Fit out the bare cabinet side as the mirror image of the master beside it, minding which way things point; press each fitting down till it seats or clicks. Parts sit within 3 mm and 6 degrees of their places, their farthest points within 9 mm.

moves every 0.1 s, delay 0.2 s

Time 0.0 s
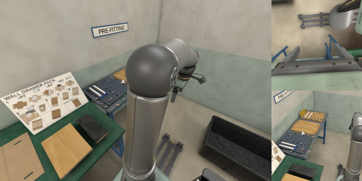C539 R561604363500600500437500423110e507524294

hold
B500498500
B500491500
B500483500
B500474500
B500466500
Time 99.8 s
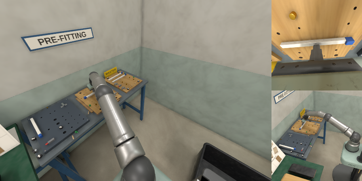C539 R395664448467591527437500422000e457591355

R501515498498500499500
R501519498498500498500
R501522498497500498500
R502522497
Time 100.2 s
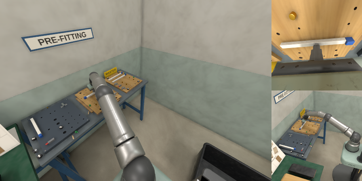C539 R395664448467591527437500422000e457592355

hold
hold
R502512497
R502502497
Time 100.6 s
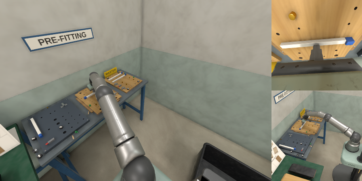C539 R395664448467591527437500422000e457593356

R502496494
R501491488499499498500
R500488471499497497500
R501491453498495496525
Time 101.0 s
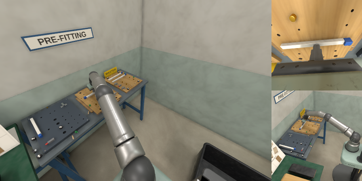C539 R396663446468592525437499422000e457591355

R502493441498494495500
R502497436498493495500
R502499434498493495500
R503501435498493495500e497464466
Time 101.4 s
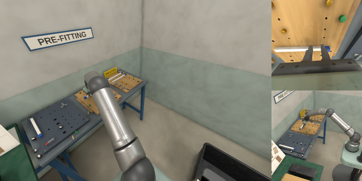C539 R396659425472594521444501417025e457571345

R502502435497492495500
R502502434497492495500
R502503434497493495500
R501503434497493495500
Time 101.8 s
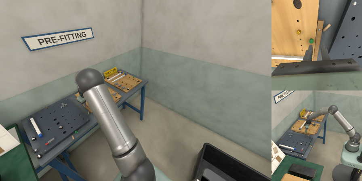C539 R397660393477596514455502411025e457551327

R501504436497493495500
R502505436497493495500
R502507438497493496500
R501507443497493497500
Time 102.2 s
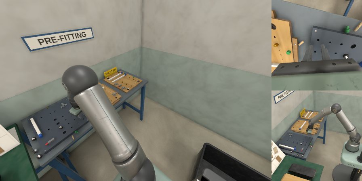C539 R397661368482598509463502407025e457544317

R501508457498495497500
R501508472498497498500
R500507486499498499500
R500504496
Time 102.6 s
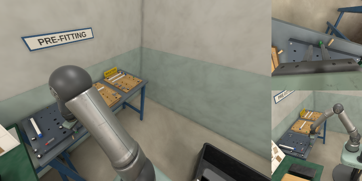C539 R398664346486599505472501404025e456540307

R500502499
hold
hold
R500505500
R499509500
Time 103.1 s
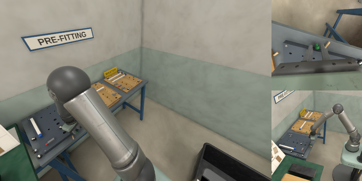C539 R398666343486599504473500404025e455540306

R499510500
R499509500
R499508500
R499506500
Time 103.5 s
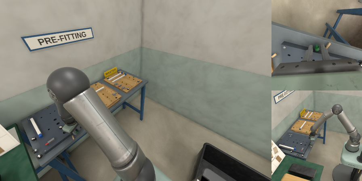C539 R398669343486599504473500404025e453542308

R500504500
hold
R500501500
R500500499500500500475
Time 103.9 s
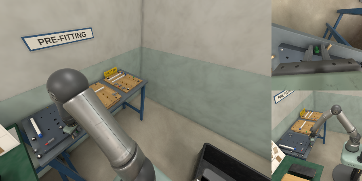C539 R397672343486599504473500404025e452543309

hold
R500500500
hold
hold
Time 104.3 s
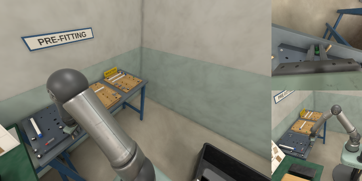C539 R397672343486599504473500404014e452543309

hold
R500495500
R500489500
R500484500
R499483502499499500500
R497483511499492500500
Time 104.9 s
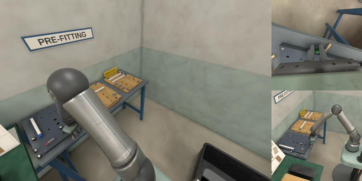C539 R397669343486599504473500404014e454541307

R495485522500484499500
R493491532500478499500
R492497537500475500500
R492501539500474501500
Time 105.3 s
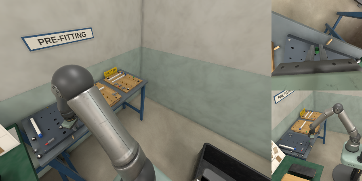C539 R396662348487599502485500401014e457541310

R492503536500474501500
R493506528500480501500
R496507519500487501500
R498505509500493500500
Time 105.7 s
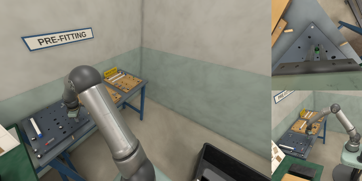C539 R392662366487599496528500404014e458550326

R499504503
hold
hold
hold
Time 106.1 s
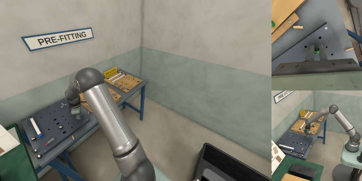C539 R391664369487599494536499407014e457553329

R500502500500500501500
R500505500500500502500
R500506500499500502500
R500505500499500502500
R500503500
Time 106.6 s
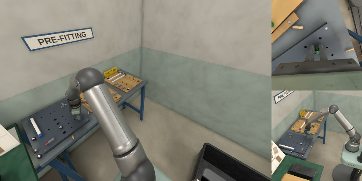C539 R391666369485599494536500407014e458553330

R500502500500500500510
R500501500500500500508
hold
hold
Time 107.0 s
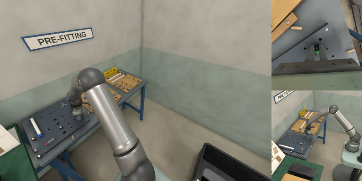C539 R391667369484599494536500407024e458554331

hold
hold
R500491500
R500484499501500498500
R499485499504500490500
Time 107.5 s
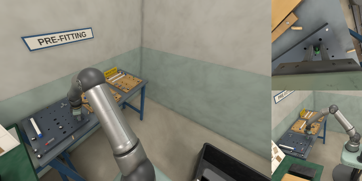C539 R392667369484599494536500407022e459553330

R496490499507500481503
R495493498509500475500
R496494498511500472500
R495496499512500471500
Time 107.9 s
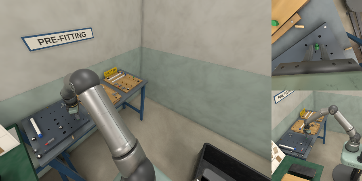C539 R391661369498600499536500407025e453553324

R495497499512500470500
R496498498512500470500
R496499498512500471500
R496500499510499474500
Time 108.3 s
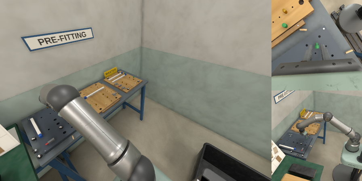C539 R389659369540591515536499407025e434565316

R496502499508500478500
R498503499506500486500
R500504499
hold
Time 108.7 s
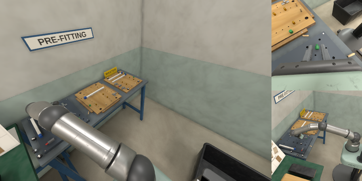C539 R387659368572564527536500407025e418590310

hold
hold
hold
R502504501
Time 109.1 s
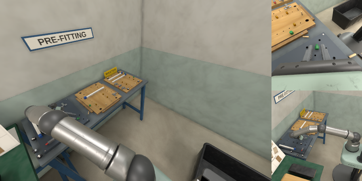C539 R387659367573562528536500407025e418590310

R503509502
R504511502
R505510502
R504508502
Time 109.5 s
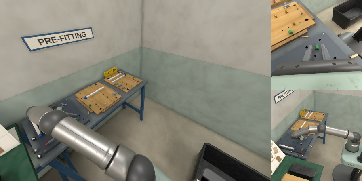C539 R388662368573562528536500407025e418591311

R502506501
R501504500
R501502500
hold
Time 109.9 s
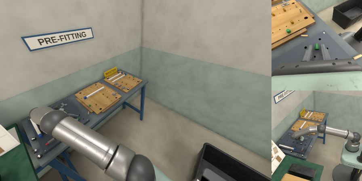C539 R389665369573562528536500407025e418591311

hold
R500500500500501499475
hold
R500501501500500500500
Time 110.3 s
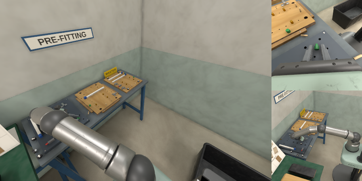C539 R389665369574562528535500407014e418592311

hold
hold
hold
R500495502500500502500
R498490507501500506500
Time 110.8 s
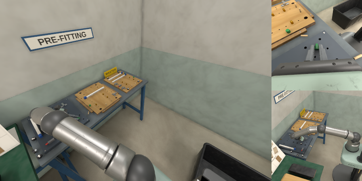C539 R389666369574562528535500406014e418592311

R494487520502501517500
R489488532503502527500
R487491539503504532500
R486495540502505533500
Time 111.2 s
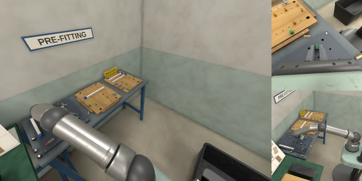C539 R388662373566570529535506406014e421586313

R487497541501505534500
R487498540499505534500
R486500540497506534500
R486501540495506534500
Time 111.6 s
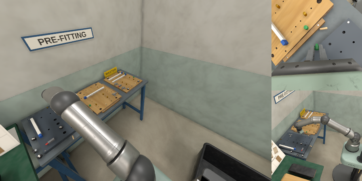C539 R382659393522594528518524405014e436570325

R487501540494506533500
R487501541492506533500
R486504541490506533500
R487506539490505531500
